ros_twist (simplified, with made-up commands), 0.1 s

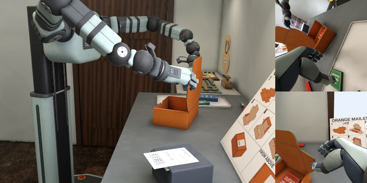R 588 -181 202, 3 82 -56, 100 1 8, 36, tips 12 15 104, 17 64 105, 3 64 105, -11 64 102. L 561 230 99, 19 1 -98, -1 100 1, 64, tips 13 -1 104, 17 -76 105, 4 -77 105, -10 -78 102. Base. Camera 737 -1059 390, -33 91 -25, 94 34 1

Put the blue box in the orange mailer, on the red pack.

right_twist: {linear: {x: 0.000, y: 0.000, z: 0.000}, angular: {x: 0.00, y: 0.00, z: 0.00}}
right_gripper: {position: 0.036}
right_thumb: {thumb_x: 0.000, thumb_y: 0.000, thumb_z: 0.000}
right_index: {index_x: 0.000, index_y: 0.000, index_z: 0.000}
right_middle: {middle_x: 0.000, middle_y: 0.000, middle_z: 0.000}
right_ring: {ring_x: 0.000, ring_y: 0.000, ring_z: 0.000}
left_twist: {linear: {x: 0.100, y: 0.216, z: -0.010}, angular: {x: 0.03, y: -0.33, z: 0.05}}
left_gripper: {position: 0.058}
left_thumb: {thumb_x: 0.000, thumb_y: 0.069, thumb_z: 0.000}
left_index: {index_x: 0.000, index_y: -0.022, index_z: -0.003}
left_middle: {middle_x: 0.000, middle_y: 0.000, middle_z: 0.000}
left_ring: {ring_x: 0.000, ring_y: 0.000, ring_z: 0.000}
cmd_vel: {linear: {x: 0.000, y: 0.000}, angular: {z: 0.00}}
